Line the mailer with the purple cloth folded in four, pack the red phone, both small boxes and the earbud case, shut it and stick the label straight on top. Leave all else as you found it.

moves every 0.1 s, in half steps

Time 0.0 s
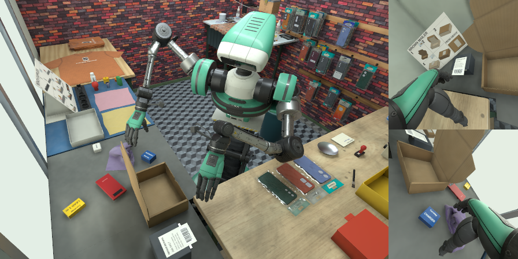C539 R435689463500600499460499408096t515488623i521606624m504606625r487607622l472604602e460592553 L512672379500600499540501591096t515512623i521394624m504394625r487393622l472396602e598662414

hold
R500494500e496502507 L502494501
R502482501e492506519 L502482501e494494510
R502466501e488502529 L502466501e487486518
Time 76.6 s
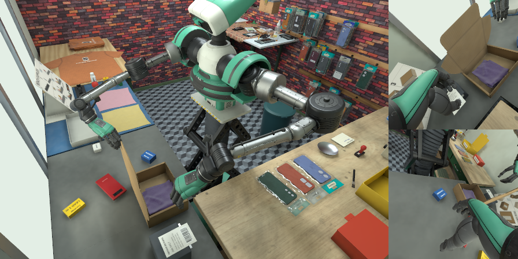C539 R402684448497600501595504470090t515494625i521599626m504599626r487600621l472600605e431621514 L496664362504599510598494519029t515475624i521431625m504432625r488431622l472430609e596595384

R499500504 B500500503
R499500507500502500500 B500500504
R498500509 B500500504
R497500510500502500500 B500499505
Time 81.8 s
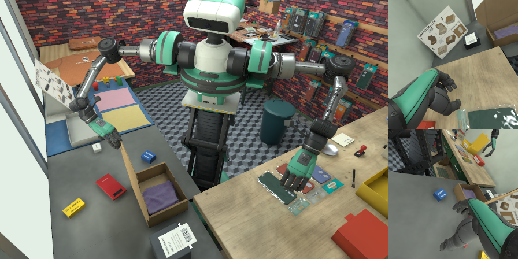C539 R402684448497600501595504470090t515494625i521599626m504599626r487600621l472600605e398603526 L586665379496599510561495579029t515475624i521431625m504432625r488431622l472430609e647596462

R486500541500510500500 B500498525
R488500539500510500500 B499498524
R488498539500510500500 B499498524
R486498538500510500500 B500498523
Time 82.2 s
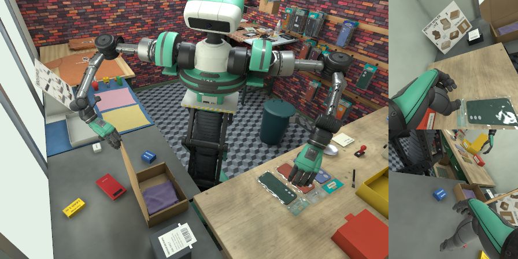C539 R402684449496600501595504470090t515494625i521599626m504599626r487600621l472600605e397597524 L594665384496599509556495583029t515475624i521431625m504432625r488431622l472430609e648596471

R488500537501510498500 B500498523
R486500535501508498500 B500498522
R489500535500508500500 B499498522
R489500535500508500500 B500498521
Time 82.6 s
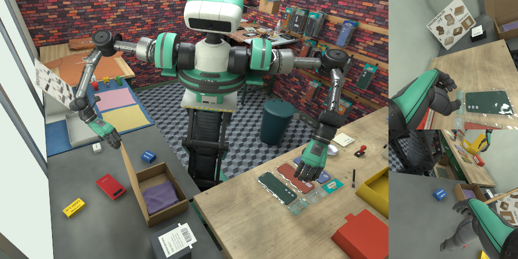C539 R402684448497600501595503470090t515494625i521599626m504599626r487600621l472600605e396592521 L601665389495599509550494586029t515475624i521431625m504432625r488431622l472430609e649596480

R489500535500508500500 B500499521
R487498534500508500500 B500499520
R490498531500508500500 B499498520
R490500531500508500500 B500498519
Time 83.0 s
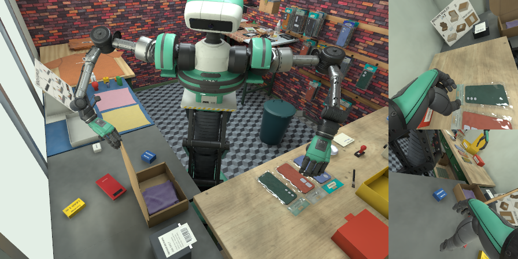C539 R402684448497600501595503470090t515494625i521599626m504599626r487600621l472600605e396588518 L607665394495599509545495589029t515475624i521431625m504432625r488431622l472430609e650596488

R487500531500508500500 B500498519
R488500529501506498500 B500499518
R491500526500506500500 B499499517
R492500528500508500500 B500499516
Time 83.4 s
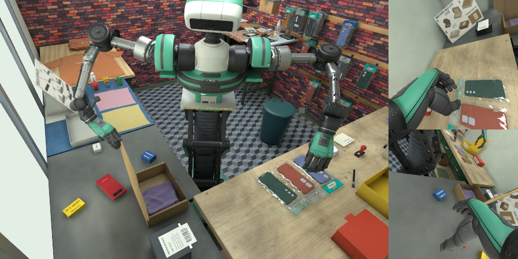C539 R402684448497600501595503470090t515494625i521599626m504599626r487600621l472600605e396585515 L612665399494599509540494592029t515475624i521431625m504432625r488431622l472430609e650596495

R492498525500506500500 B500498516
R491498524500506500500 B500499515
R492500522500506500500 B499499514
R492500522500506500500 B500499513
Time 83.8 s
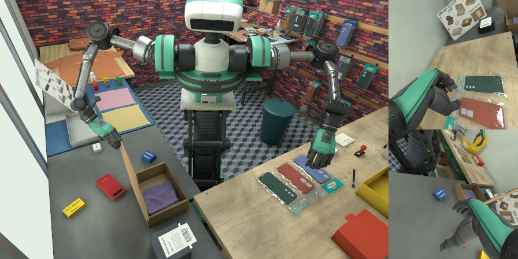C539 R402684448497600501595503470090t515494625i521599626m504599626r487600621l472600605e396582513 L616665403494599508536494593029t515475624i521431625m504432625r488431622l472430609e649596501

R493498520500504500500 B500499513
R493500518502504501500 B500499512
R494500516502504501500 B500499511
R494500516500504500500 B500499510
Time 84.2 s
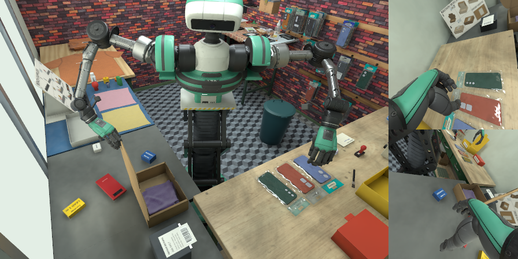C539 R402684448496600501595504470090t515494625i521599626m504599626r487600621l472600605e397580511 L619665407493599508532495594029t515475624i521431625m504432625r488431622l472430609e649596505

R494500516500504500500 B500499509
R496500515 B500499508
R497498513500502500500 B500500507
R497498510500504500500 B500500507
